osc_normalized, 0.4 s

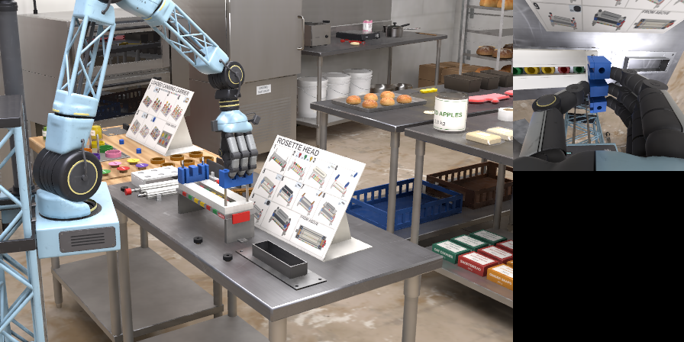R 548 135 220, 5 -18 -98, 27 -94 19, 26, tips 0 -26 176, 30 23 178, 0 24 178, -30 24 178. Base. Camera 19 -1886 841, 27 92 -29, 96 -28 0

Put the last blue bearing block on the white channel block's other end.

[-0.001, -0.004, -0.086, 0.007, -0.002, 0.000, 0.85, 0.000, 0.000, 0.000, 0.000, 0.000, 0.000, 0.000, 0.000, 0.000, 0.000, 0.000, 0.000, 0.000, 0.000, 0.000]
